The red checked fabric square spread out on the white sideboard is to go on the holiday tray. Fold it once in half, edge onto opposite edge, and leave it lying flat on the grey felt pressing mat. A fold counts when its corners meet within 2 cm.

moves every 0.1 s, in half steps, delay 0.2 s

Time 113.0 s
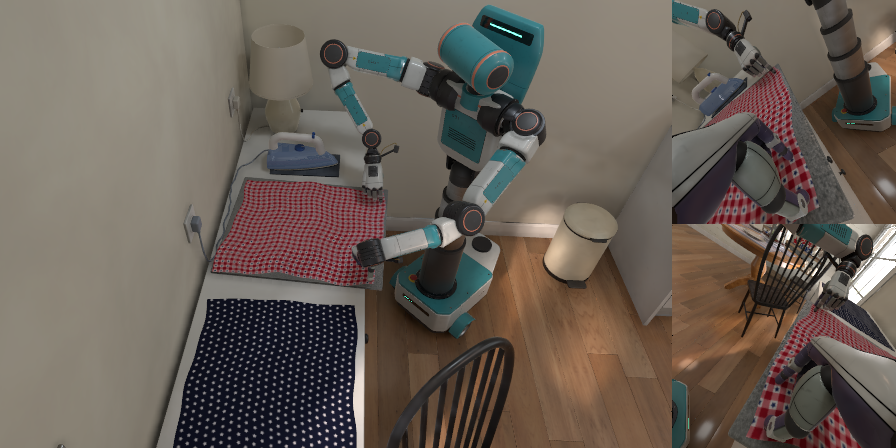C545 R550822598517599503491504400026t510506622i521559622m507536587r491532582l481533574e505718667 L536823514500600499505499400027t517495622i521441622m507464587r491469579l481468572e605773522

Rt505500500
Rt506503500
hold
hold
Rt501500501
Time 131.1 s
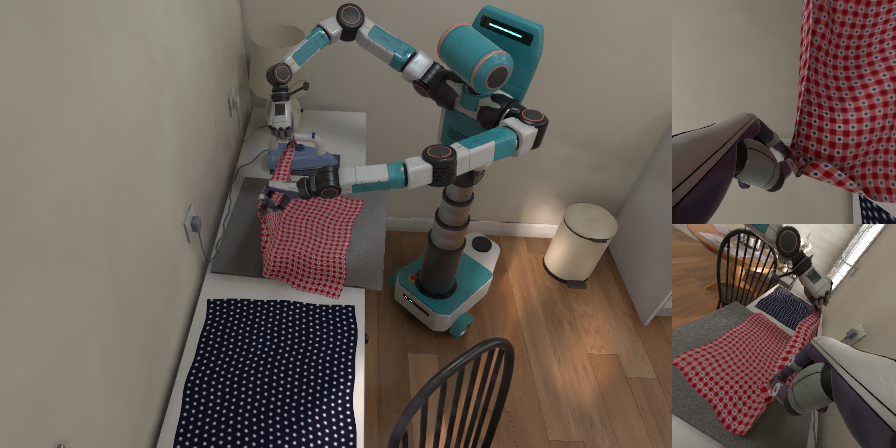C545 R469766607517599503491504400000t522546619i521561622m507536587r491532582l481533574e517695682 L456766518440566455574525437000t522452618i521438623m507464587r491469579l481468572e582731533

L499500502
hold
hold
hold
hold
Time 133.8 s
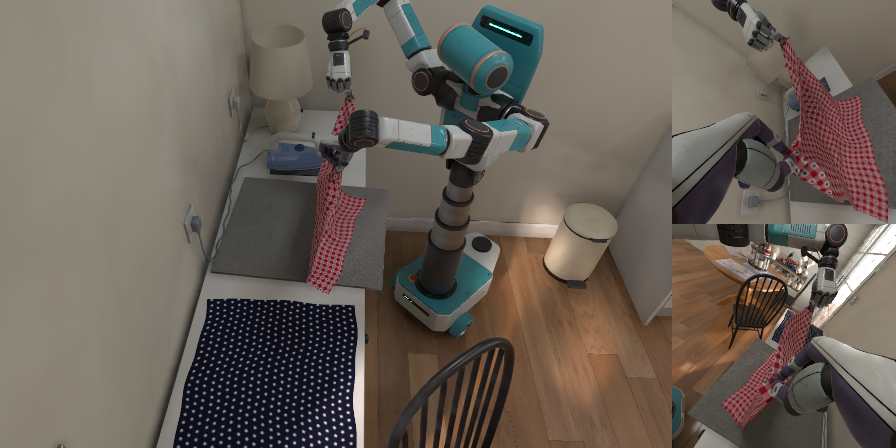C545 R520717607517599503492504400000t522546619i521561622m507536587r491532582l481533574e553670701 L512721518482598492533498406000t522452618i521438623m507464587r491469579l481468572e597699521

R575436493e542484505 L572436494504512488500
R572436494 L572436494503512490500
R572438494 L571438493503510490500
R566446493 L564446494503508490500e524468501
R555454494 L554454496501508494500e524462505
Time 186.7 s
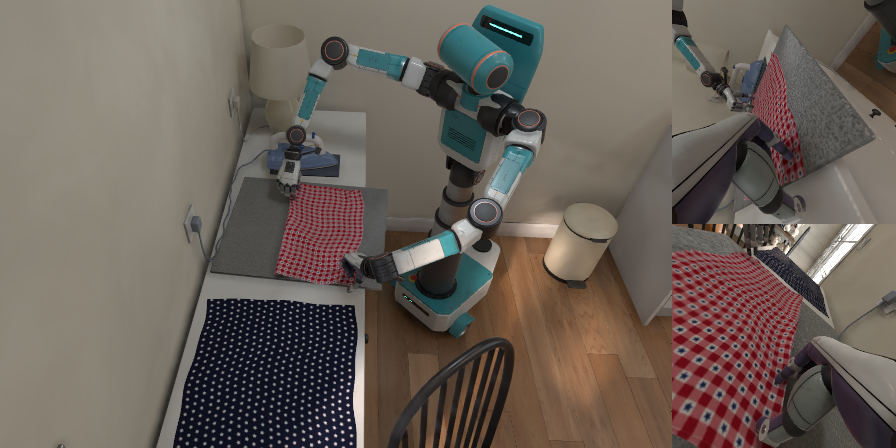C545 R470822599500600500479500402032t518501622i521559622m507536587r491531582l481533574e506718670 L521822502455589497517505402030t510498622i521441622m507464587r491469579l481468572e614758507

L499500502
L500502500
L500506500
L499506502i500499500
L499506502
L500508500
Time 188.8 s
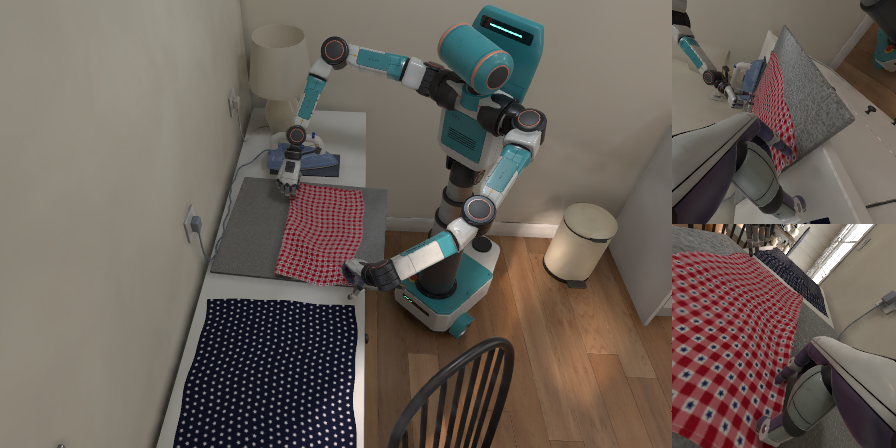C545 R470822599500600500479500402031t518502622i521559622m507536587r491531582l481533574e506718670 L521822497455589497517506402034t510498622i522434623m507464587r491469579l481468572e610758510

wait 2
R497502501
R496502500
R491502500
R489502499
R491502500
R491502500
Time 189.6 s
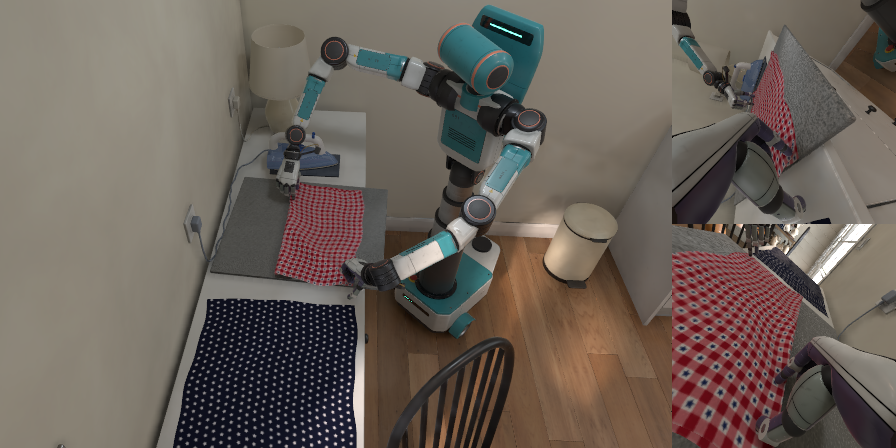C545 R469822599500600500479500402031t519502622i521559622m507536587r491531582l481533574e506718670 L521822497455589497517506402034t510498622i522435623m507464587r491469579l481468572e610758510

R491502500
hold
hold
hold
L502506496
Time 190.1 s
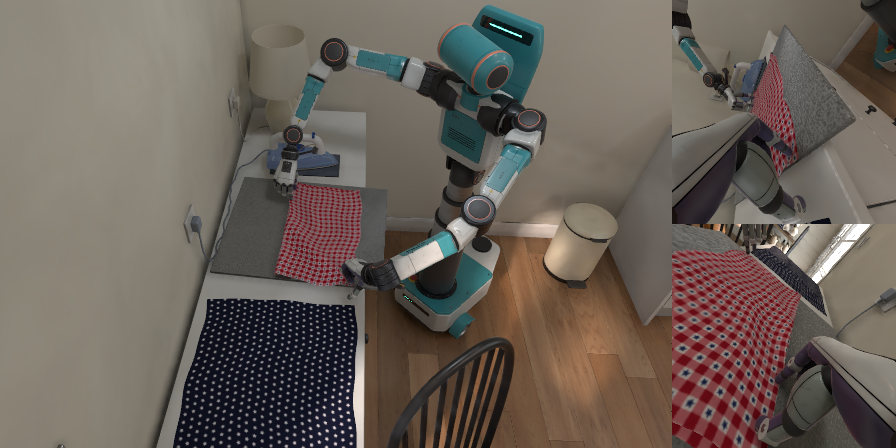C545 R467822599500600500479500402031t519502622i521559622m507536587r491531582l481533574e506719670 L521822497455589497517506402034t510498622i522435623m507464587r491469579l481468572e610758510

L502506492
L504506488
L505504489
L504504491i501503500
L504504491
L503506495
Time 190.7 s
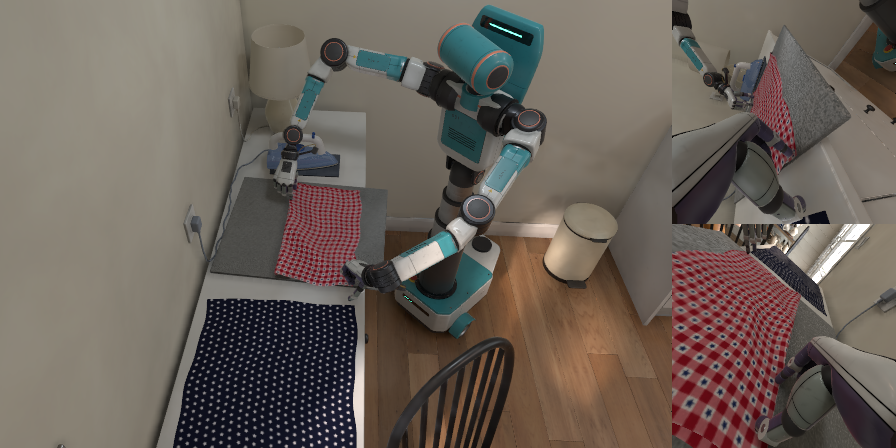C545 R467822599500600500479500402031t519502622i521559622m507536587r491531582l481533574e506719670 L521822495455589497517505402033t510498622i522436623m507464587r491469579l481468572e609758510

L503506495
hold
hold
hold
R497486501 L503494499
R499468502 L503480504
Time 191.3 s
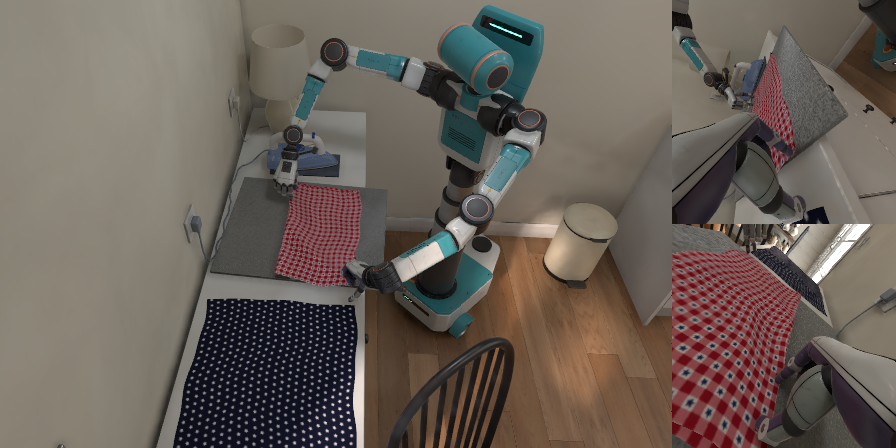C545 R467822599500600500479500402031t519502622i521559622m507536587r491531582l481533574e506719670 L522822494455589497517506402033t510498622i523435623m507464587r491469579l481468572e608757511

R517440497 L501454512
R537422498 L504436520
R555426496 L506438523
R543458499 L506466514
hold
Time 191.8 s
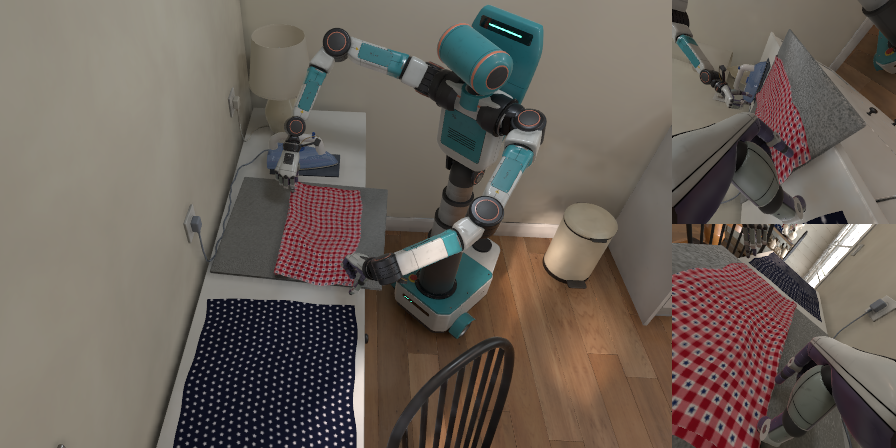C545 R472809599499600499479499402031t517502622i521559622m507536587r491531582l481533574e510704672 L522812497455589496517505402032t510498622i523438623m507464587r491469579l481468572e617753504

L497500501
hold
hold
R537488498 L504484509
R571478497 L505470516
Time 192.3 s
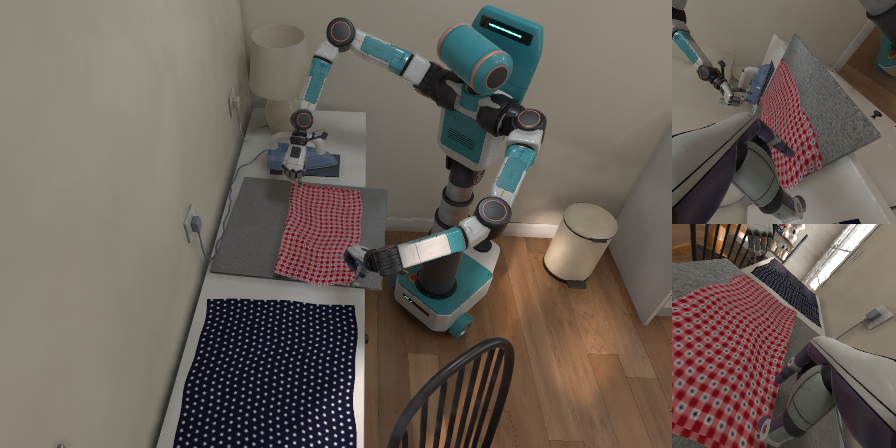C545 R476805599499600500479499402031t517502622i521559622m507536587r491531582l481533574e510702673 L522809498455589497517505402032t510498622i523438623m507464587r491469579l481468572e618753503

R584470497 L508464515
R584472497 L508466515
R581476498 L507468517
R581476498 L506468519
R574478499 L508468515502500501500
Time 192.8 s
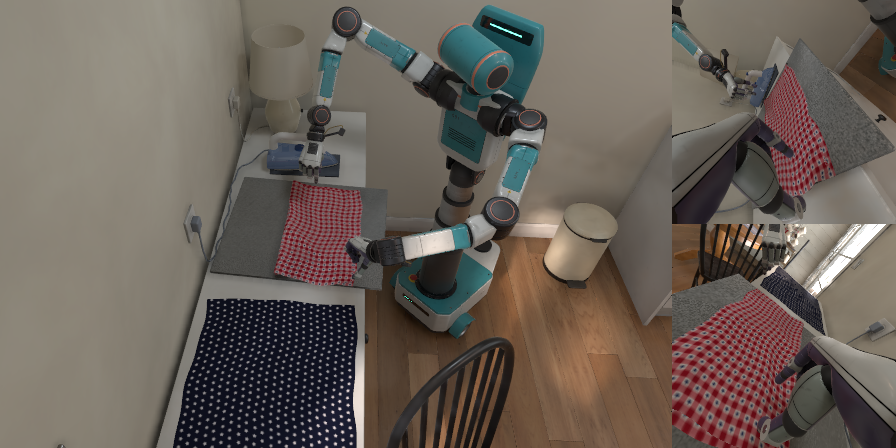C545 R495799598499600499479499402031t517502622i521559622m507536587r491531582l481533574e516688672 L524801502455589496517505402032t510498622i523438623m507464587r491469579l481468572e623750500

R564480498 L504472513
R553484497 L504478511
R541488498501500498500 L503482508
R524492501 L502490505
hold
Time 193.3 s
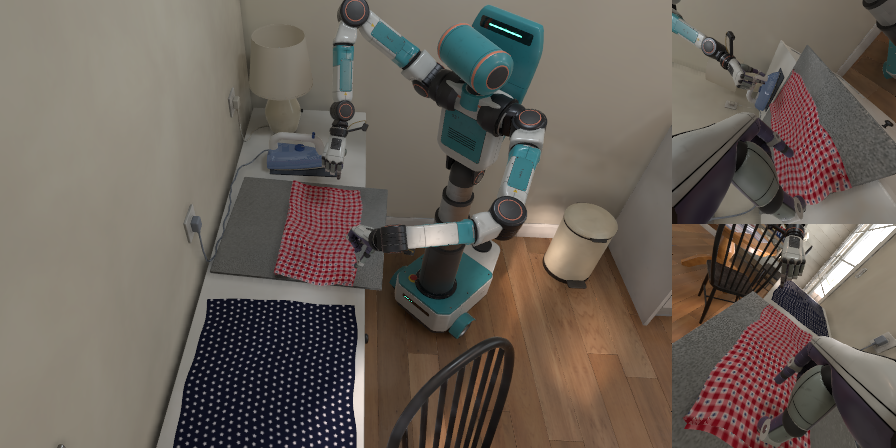C545 R513794598499600500479499402031t517502622i521559622m507536587r491531582l481533574e521680668 L525794506455589497517505402032t510498622i523438623m507464587r491469579l481468572e626748498

R500500500
hold
hold
hold
hold
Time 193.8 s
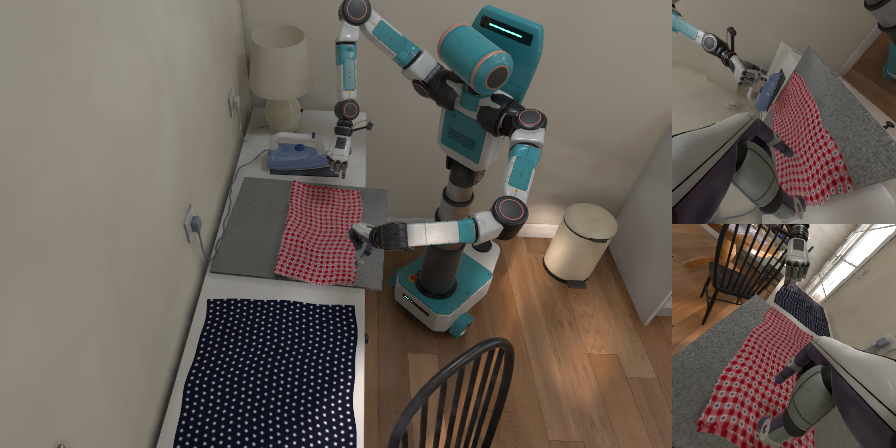C545 R515793598500600500479500402031t517502622i521559622m507536587r491531582l481533574e521679668 L525793506455589497517506402032t510498622i523438623m507464587r491469579l481468572e626748498

hold
hold
hold
hold
hold
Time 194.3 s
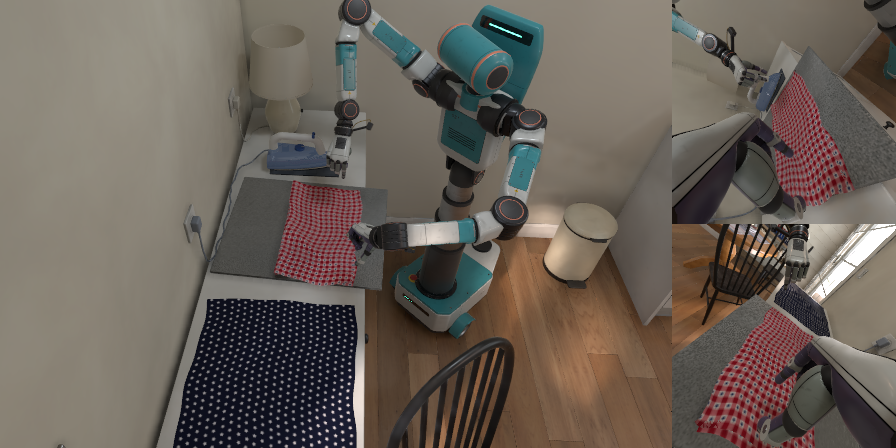C545 R515793598500600500479500402031t517502622i521559622m507536587r491531582l481533574e521679668 L525793506455589497517506402032t510498622i523438623m507464587r491469579l481468572e626748498

hold
hold
hold
hold
hold
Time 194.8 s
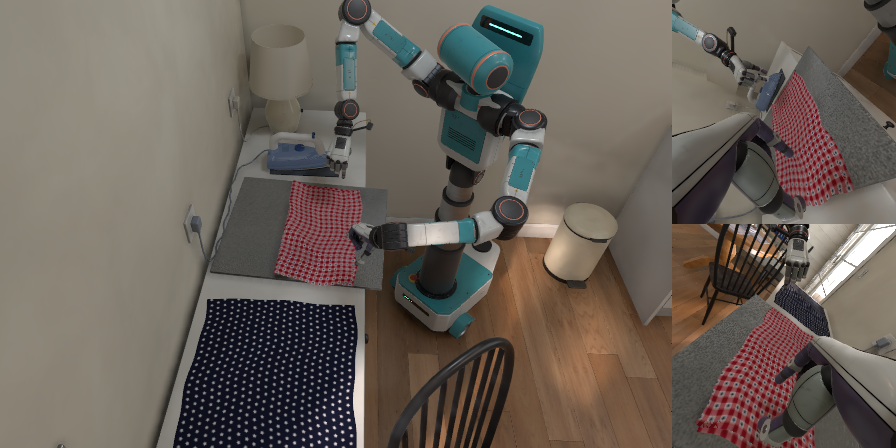C545 R515793598500600500479500402031t517502622i521559622m507536587r491531582l481533574e521679668 L525793506455589497517506402032t510498622i523438623m507464587r491469579l481468572e626748498

done
